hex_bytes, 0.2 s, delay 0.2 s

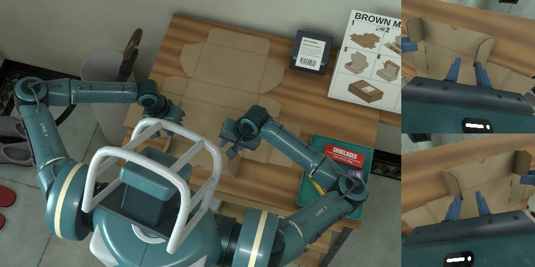R 39 1528 721, -30 95 9, -91 -31 27, 34. L -122 1527 769, 31 95 -10, -90 32 28, 34. Base. Camera 1613, -3 89 45, 100 3 0

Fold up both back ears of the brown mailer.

59A6DB81189F8088058F158F91D80575D7F58028EB800800800
